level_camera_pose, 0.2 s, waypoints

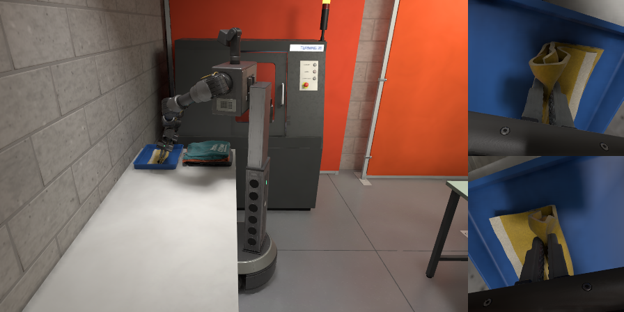R -504 878 2254, -34 94 0, 94 34 0, 7. L -505 879 2047, -34 94 0, -94 -34 1, 9. Base. Camera 934, 0 39 92, 100 -1 0
R374719814466594500594534500007 L374720762466594500406466501009 B500500500

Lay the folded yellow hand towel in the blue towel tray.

R375720814466594500594534500005 L374721762466594500406466501006
